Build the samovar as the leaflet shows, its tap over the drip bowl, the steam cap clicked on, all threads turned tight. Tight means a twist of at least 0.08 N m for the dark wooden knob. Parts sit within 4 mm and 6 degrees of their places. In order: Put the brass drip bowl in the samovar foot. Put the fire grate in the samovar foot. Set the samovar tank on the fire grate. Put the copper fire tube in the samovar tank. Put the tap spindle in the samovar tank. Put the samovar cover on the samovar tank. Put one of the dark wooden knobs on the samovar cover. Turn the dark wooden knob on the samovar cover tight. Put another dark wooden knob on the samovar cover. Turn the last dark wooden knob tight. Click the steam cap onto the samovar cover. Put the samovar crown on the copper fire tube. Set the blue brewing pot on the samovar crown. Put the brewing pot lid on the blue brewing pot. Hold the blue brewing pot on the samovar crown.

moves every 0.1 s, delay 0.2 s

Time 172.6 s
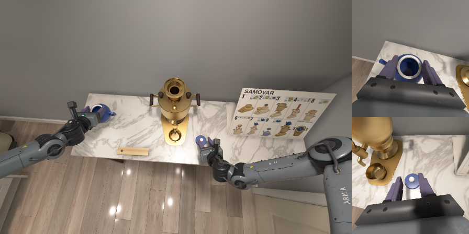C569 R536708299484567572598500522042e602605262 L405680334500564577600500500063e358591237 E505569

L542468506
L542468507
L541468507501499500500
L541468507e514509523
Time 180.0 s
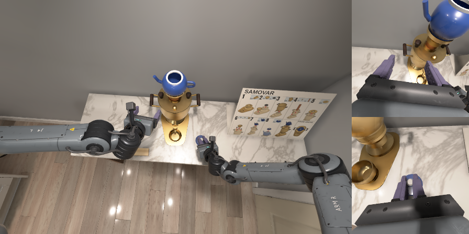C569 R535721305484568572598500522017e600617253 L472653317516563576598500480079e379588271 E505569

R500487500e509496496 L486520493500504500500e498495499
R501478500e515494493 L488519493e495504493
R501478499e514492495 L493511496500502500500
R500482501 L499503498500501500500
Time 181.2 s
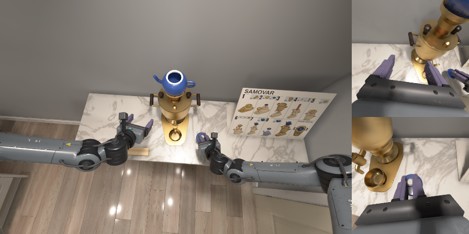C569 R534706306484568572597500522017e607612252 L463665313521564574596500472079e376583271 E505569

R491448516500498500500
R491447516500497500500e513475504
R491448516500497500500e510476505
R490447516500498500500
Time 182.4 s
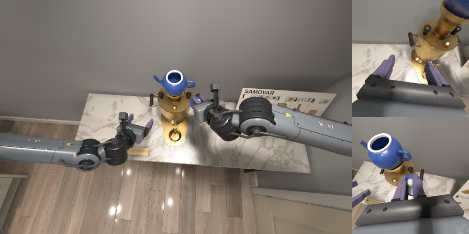C569 R520640324476567570595500532017e614584262 L464665313521564574596500473079e376583271 E505569

R479462514500498500500
R473461521500498500500
R468471528500497500500
R466484533
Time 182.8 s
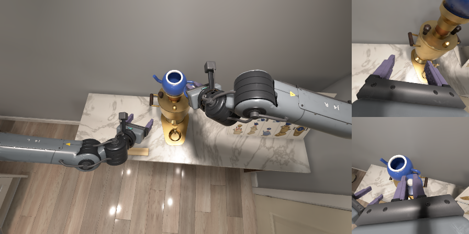C569 R512623330474567569594500535017e607577270 L464665313521564574596500473079e376583271 E505569

R472499528500498500500
R481508520
R491511510
R497509503
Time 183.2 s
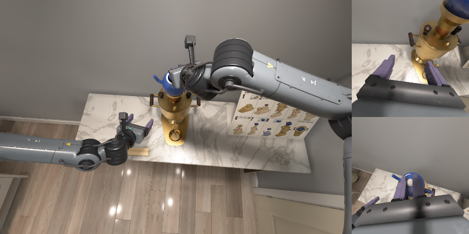C569 R500618342472568568593500538017e593573278 L463665313521564574596500473079e376583271 E505569

R500506500
hold
hold
hold
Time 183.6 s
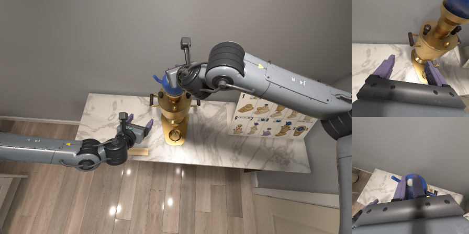C569 R498621344472568568592500538017e591575279 L464665313521564574596500473079e376583271 E505569

hold
R499502500
R499504500500500499500
R499506500
R500506500
R500507500
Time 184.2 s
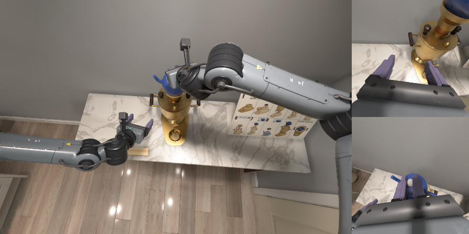C569 R498622344472568568592500538017e591575279 L464665313521564574596500473079e376583271 E505569

R501506500
R500504500
hold
hold
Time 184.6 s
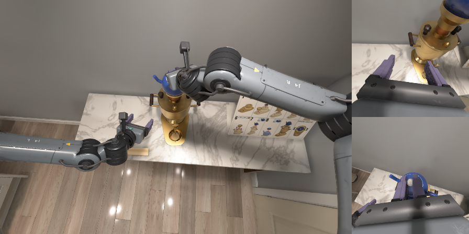C569 R498625344472568568592500538017e591576279 L464665313521564574596500473079e376583271 E505569

R500502500500500500517
hold
hold
hold
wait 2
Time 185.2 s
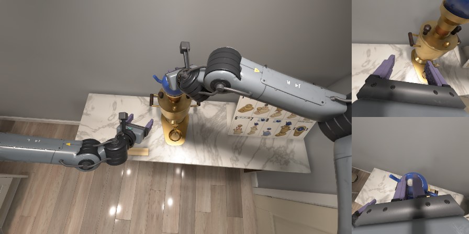C569 R498625344472568568592500538022e591577279 L464665313521564574596500473079e376583271 E505569

R500497499
R502488494
R504478490e506485501
R506472487
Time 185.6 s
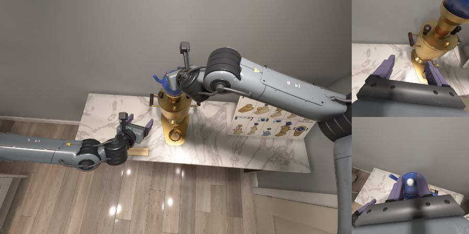C569 R498625343472568568593500538034e591577279 L464665313521564574596500473079e376583271 E505569

R508469484
R509470480
R509473479e506475496
R507478482e506471496
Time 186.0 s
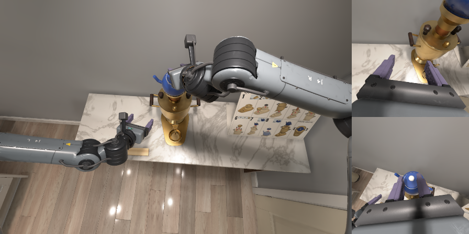C569 R501612337472568568592500538034e593570278 L464665313521564574596500472079e376583271 E505569

R506485486e505472496
R504493492e505483496
hold
R500501500
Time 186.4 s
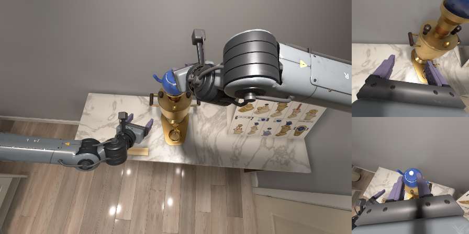C569 R504603329472567568592500538034e596558277 L464664313521564574596500473079e376582270 E505569

hold
R500500500500500500540
R500500500500500500540
R500500500500500500540
R499500500500500500540
R500500500500500500540
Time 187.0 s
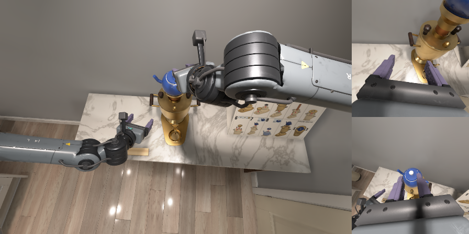C569 R504604329472568568593500538034e597557277 L464665313521564574596500472079e376582271 E505569

R500500500500500500540
R500500500500500500529
hold
hold
